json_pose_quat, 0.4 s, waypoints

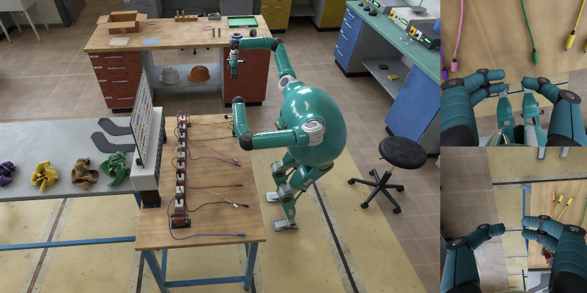R 394 -493 259, 1 0 -100, 1 100 0, 24, tips 0 -21 129, 12 20 130, -12 20 131. L 412 -81 98, 0 0 -100, -29 -96 0, 24, tips 0 21 129, 12 -21 130, -12 -20 131. Base. Camera 610 1256 1300, -5 -71 -70, -100 8 -1
{"right": {"position": [0.394, -0.493, 0.259], "rotation": [0.005, 0.004, 1.000, 0.001], "gripper": 0.024, "thumb": [0.000, -0.021, 0.129], "index": [0.012, 0.020, 0.130], "middle": [-0.012, 0.020, 0.131]}, "left": {"position": [0.412, -0.081, 0.098], "rotation": [0.000, -0.989, 0.146, -0.002], "gripper": 0.024, "thumb": [0.000, 0.021, 0.129], "index": [0.012, -0.021, 0.130], "middle": [-0.012, -0.020, 0.131]}, "base": [0.000, 0.000, 0.000]}

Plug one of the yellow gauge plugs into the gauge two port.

{"right": {"thumb": [0.000, -0.022, 0.130], "index": [0.012, 0.021, 0.130], "middle": [-0.012, 0.021, 0.131]}, "left": {"index": [0.012, -0.020, 0.130]}, "base": [0.000, -0.059, -0.001]}
